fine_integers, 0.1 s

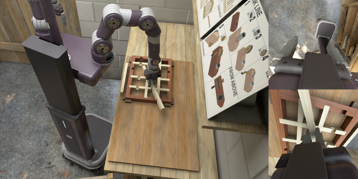R 217 -426 108, -1 0 -100, -68 73 1, 17. L 280 302 301, 0 1 -100, 0 -100 -1, 94. Base. Camera -745 -743 1302, 57 26 -78, 44 -90 2
21732,-42628,10828,11439,-29116,-60,1721,27999,30220,30067,-31343,10,-63,9400,0,0,0

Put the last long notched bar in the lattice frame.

25624,-37928,10779,9052,-30010,-9,7,28007,30207,30069,-31367,10,-71,9400,-2,3,-1
